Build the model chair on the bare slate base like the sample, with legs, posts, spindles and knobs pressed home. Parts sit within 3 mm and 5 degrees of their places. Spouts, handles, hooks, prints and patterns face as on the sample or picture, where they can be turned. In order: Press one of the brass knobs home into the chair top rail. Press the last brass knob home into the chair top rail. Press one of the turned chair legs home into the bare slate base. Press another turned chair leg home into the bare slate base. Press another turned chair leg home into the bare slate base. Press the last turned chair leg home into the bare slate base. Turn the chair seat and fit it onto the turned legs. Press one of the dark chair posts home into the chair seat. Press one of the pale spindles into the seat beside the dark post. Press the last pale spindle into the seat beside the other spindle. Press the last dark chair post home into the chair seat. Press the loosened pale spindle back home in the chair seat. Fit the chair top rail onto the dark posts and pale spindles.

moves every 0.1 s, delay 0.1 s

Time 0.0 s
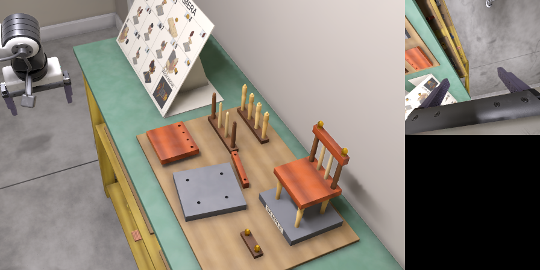C545 R413690461490596526407501463110e335657423

hold
Re501507504
Re503517510
Re505525515
Re505521513
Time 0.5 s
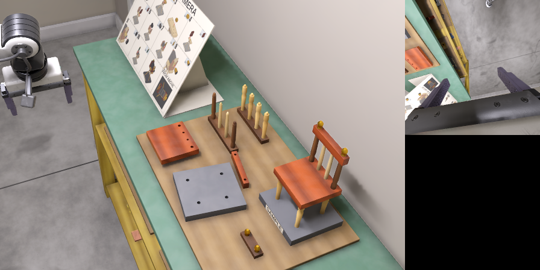C545 R413690461490596526407501463110e335660424

hold
hold
hold
B501502500
B504507500
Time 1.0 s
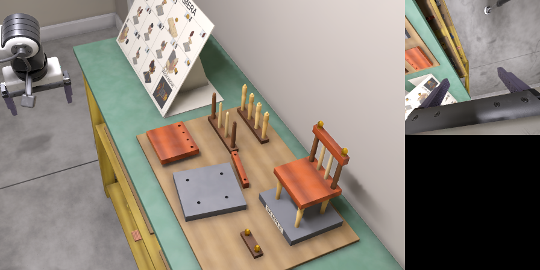C545 R413690461490596526407501463110e337666427

B508515500
B513523500
B517530500
B520535501
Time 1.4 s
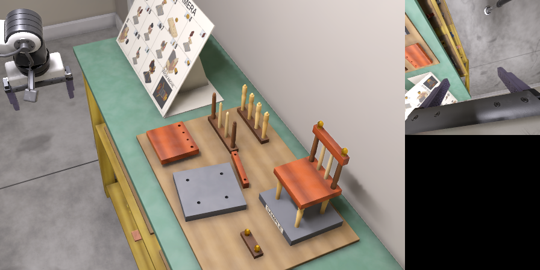C545 R414690466490596527407501463110e337666433

B521539501
B522542501
B523542500
B522540500
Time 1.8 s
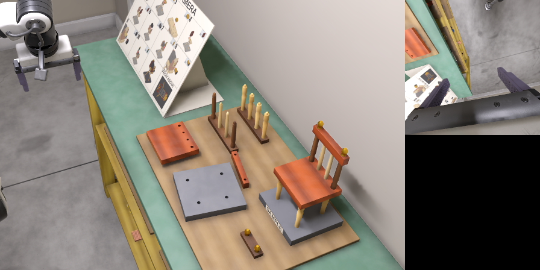C545 R414690484490596526407501462110e338666451

B520536500
B517531501
B514525501
B510518500
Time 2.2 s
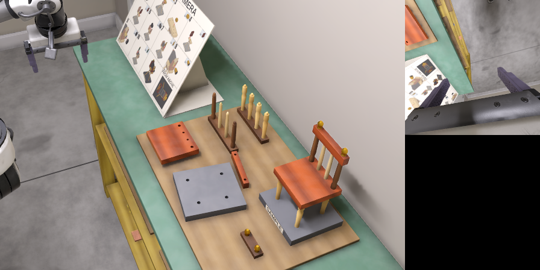C545 R415690502490596526407501462110e339666468

B506510500
hold
hold
hold
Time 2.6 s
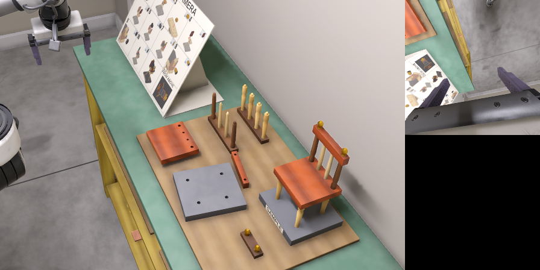C545 R416690508490596526407501462110e339666474

hold
hold
hold
hold
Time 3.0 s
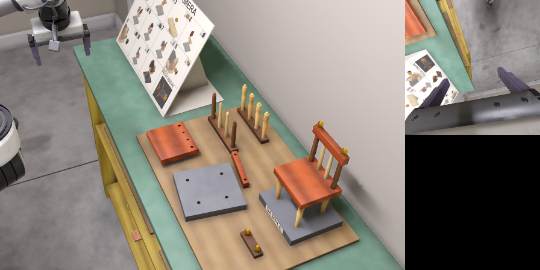C545 R416690507490596526407501462110e339666473

R507498494499498500500e503487499
R516498487498496499500e507471496
R527502478497494499500e513458495
R534509471496492498460e520465502
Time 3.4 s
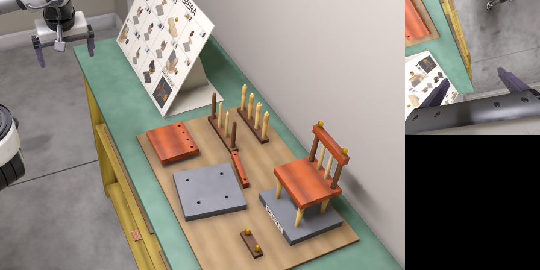C545 R420689504490596524409501459110e340660473

R540514466496490498460e528475512
R543517465495488497460e533485519
R544518464494487496500e537498526
R544518464494486495500e540509530
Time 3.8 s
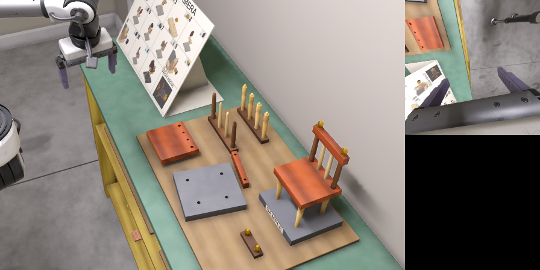C545 R436695491489598517416500446107e351649477

R544519463494485495460e541507527
R545519464494484495460e541499520
R545518463494484494460e541498516
R545518464494484494468e544511520
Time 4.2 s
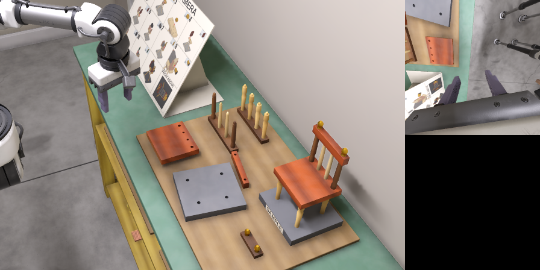C545 R454703476493600507430500429050e367650487

R545518464494483493500e544515519
R546519465494483493500e542510515
R545518465495483492500e542505509
R545517465496483492500e546516511
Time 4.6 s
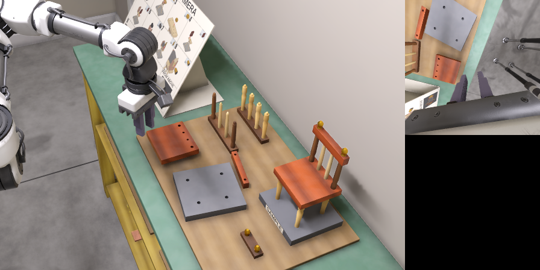C545 R473710461502600499448500415025e385653494

R546518465496483492500e547518509
R547518466496483492500
R546518466497483492500
R546517466498484492500
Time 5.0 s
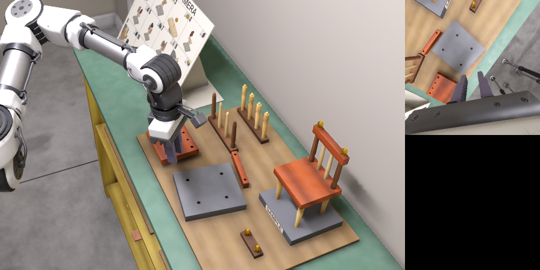C545 R491718447513599496469500405025e405658497

R546518466499485492500e550499491
R546518467499485492500e550499488
R545519467499486492500e550501485
R545520468499487493500e550505483
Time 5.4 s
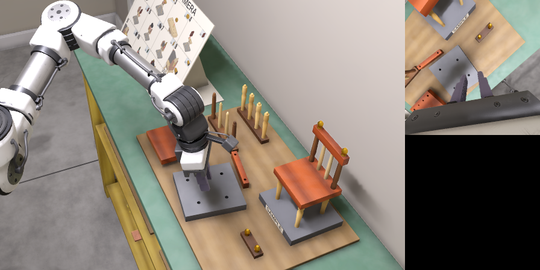C545 R510725433523597498490500400025e425658493

R541522471500489494500e547507481
R535523476500491495500e540509482
R524522484500493496500
R515518491500495497500
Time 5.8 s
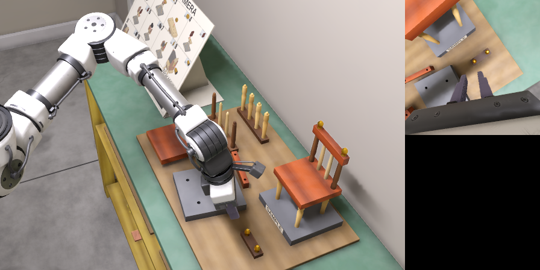C545 R525734422530595501505500400025e445661486

R507511497
R503504500
hold
hold
hold
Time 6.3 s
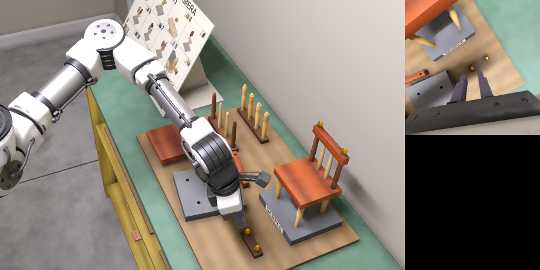C545 R528738420532595502508500400025e449664484

R503504500501500499500
R506510500501499499500
R509516500
R510520501
R510521501e509510496
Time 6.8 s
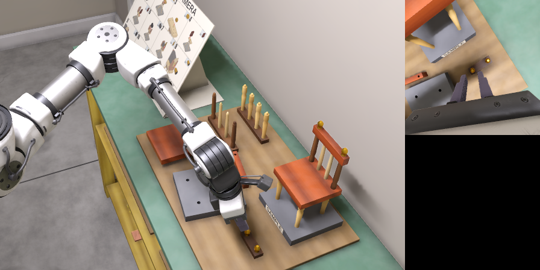C545 R530742420533595503509500400025e451666483

R508521500
R505516500
R502512500
R501506500
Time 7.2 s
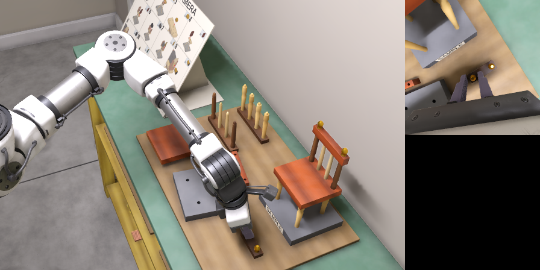C545 R533750421532595503509501400025e454671482

hold
hold
R500500500500499500475
hold
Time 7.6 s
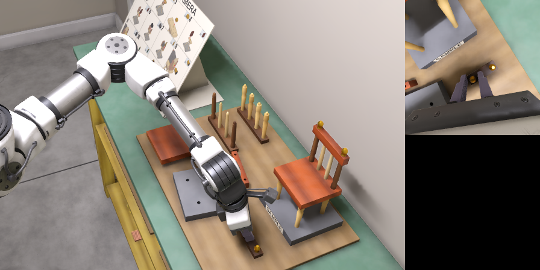C545 R533751421533594503509500400025e455672482

hold
hold
hold
hold
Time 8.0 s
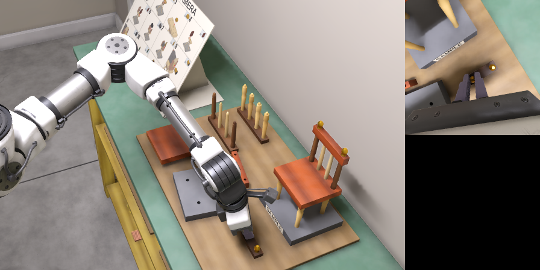C545 R533751421533594504509501400012e455672482

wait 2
R500491500
R500483503
R500477512500498500500e491485503
R500478523500495500500
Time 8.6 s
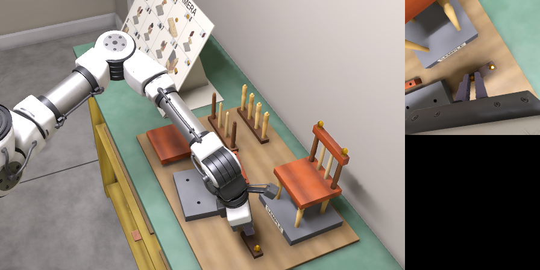C545 R534747421533594504510500400012e454670482

R501483538500491500500
R502489549500489500500e476494514
R503495557500488500500e475495514
R502498558500488500500
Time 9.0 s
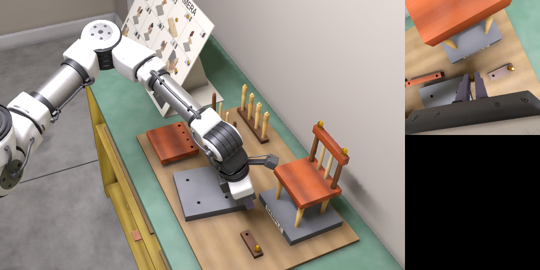C545 R534741438532594508522500402012e447666486

R502501554501489500500
R501504546501491500500
R501507533500494500500e491504505
R501509521500496499500
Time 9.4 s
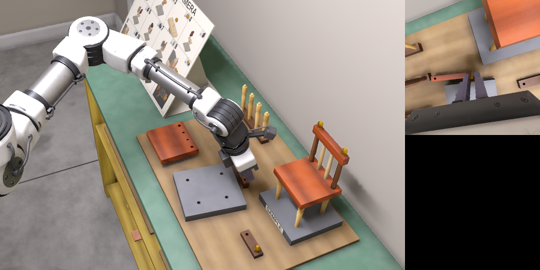C545 R534741458530594512536501407012e438667491

R501506509
hold
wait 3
R499503500
R498506500
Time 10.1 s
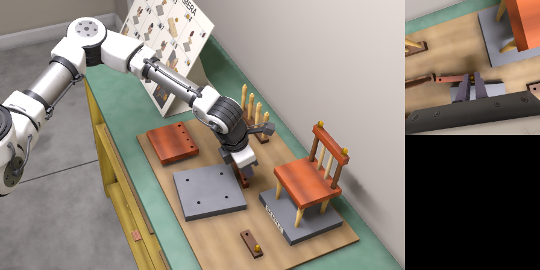C545 R534744462531594513538500407012e437668492

R498507500
R499506500
R499505500
R499505500
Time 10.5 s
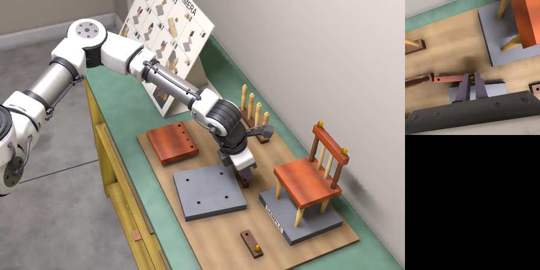C545 R534746462531594513538500407012e437669492

R500505500
R500505500
R500505500
hold
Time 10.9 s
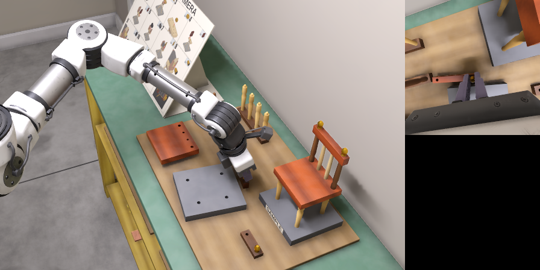C545 R534747462531594513538500407012e437670492

hold
R500501500
R500499500500500501510
R500499500500500501509
hold
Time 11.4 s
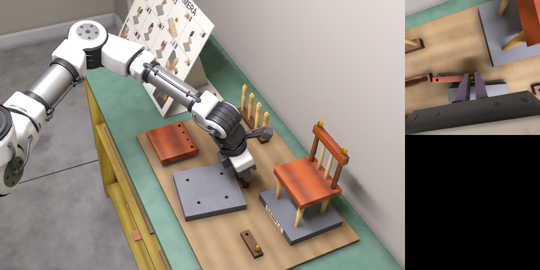C545 R534747462531594513538501407012e437670492

hold
R500499500499500501500
R499496500497499506500
R499493500496499511500e511495494
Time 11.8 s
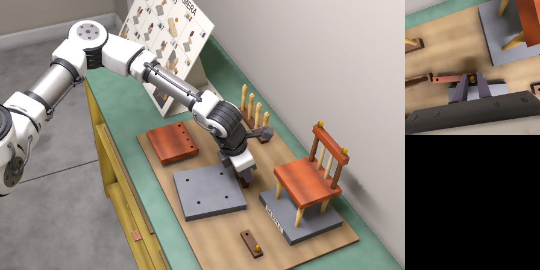C545 R534747462530595512538500407021e437670492

R499491499495500514500e517495491
R499491499494500515500e519498490
R499492499494499515500
R499494499494499514500
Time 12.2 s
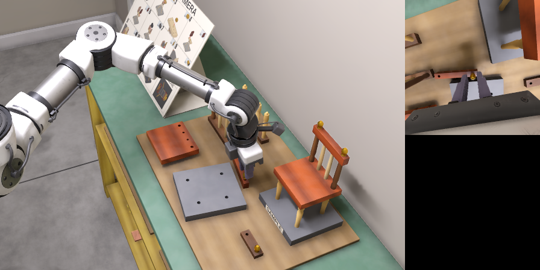C545 R533743462511599505539501408021e443669489

R499497499496500509500
R500499500
hold
hold
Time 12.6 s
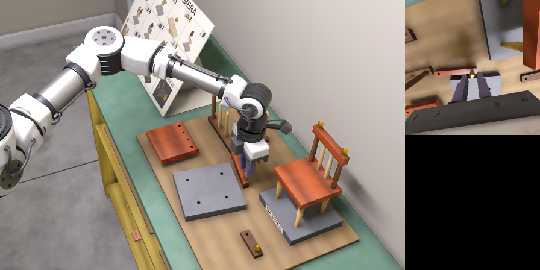C545 R533742461500600500539500408021e447670487

hold
R500500500500500500479
hold
hold
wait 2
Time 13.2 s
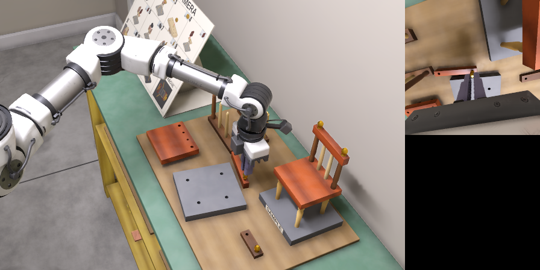C545 R533742461500600500539500408001e447670487

hold
R500502500
R499505500
R499507500501500500500
R500507500
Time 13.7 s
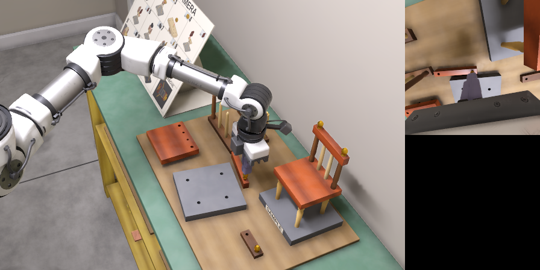C545 R533743461500600500539500408000e447671487

R500507499
R500510499
R500512500
R500514500
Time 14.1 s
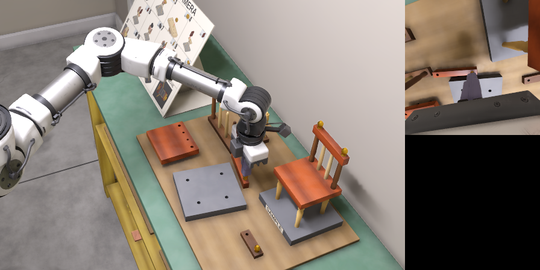C545 R533744461501600502539501408000e448671487

R499515500
R499514499
R499514499
R499516499
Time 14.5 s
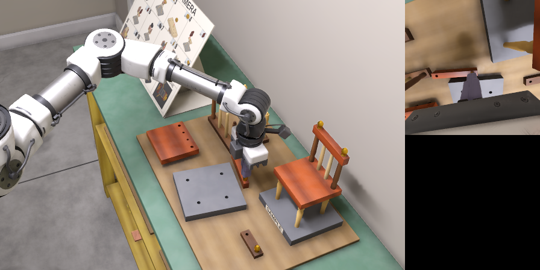C545 R533746461501600502539501408000e448672487

Re503504499
hold
hold
R499507500
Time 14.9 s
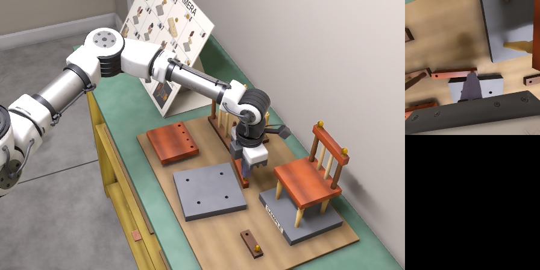C545 R533746461501600502539501408000e448672487

R500499500
R500498500
hold
hold
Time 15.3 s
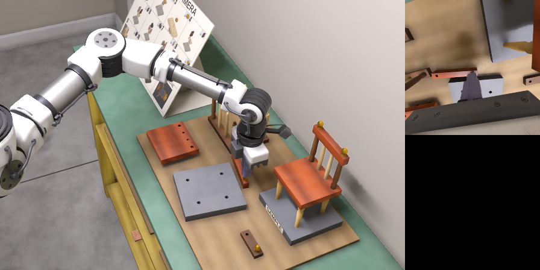C545 R533745461500600501539501408000e448672487

hold
R501491499
R501482496500501499500
R501479486501503497500e499486498
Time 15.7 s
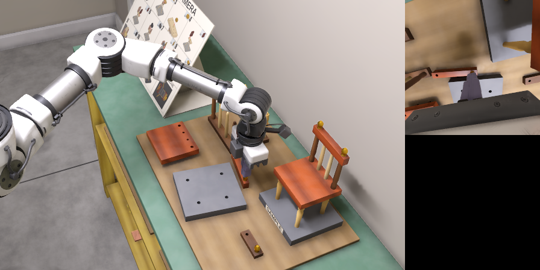C545 R533744461500600501539501408000e448671487

R501484474502506496500e501485496
R503490459502509494500e505489494
R504495450502510492525e508493493
R504499445502512490500e511496492
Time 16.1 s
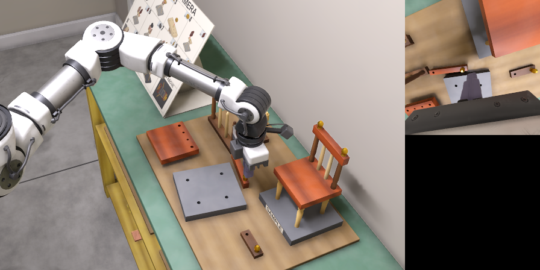C545 R534737452506600503532501405000e448666485

R504502444502513489500e513496490
R504506444502513489500
R505508445501512490500
R504510449501511491500e518504487
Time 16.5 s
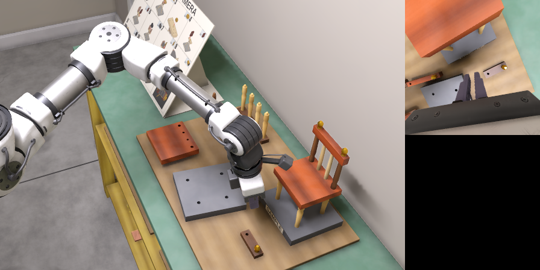C545 R536738429521598504515501401018e453664481

R503513456500509492500e517505487
R502515469500507494500
R502515482
R501510492500502499500
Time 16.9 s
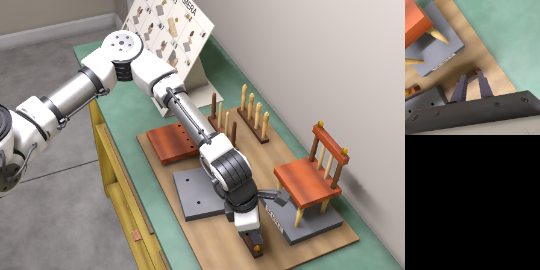C545 R537743411532595502502501400025e460667476

hold
hold
hold
hold
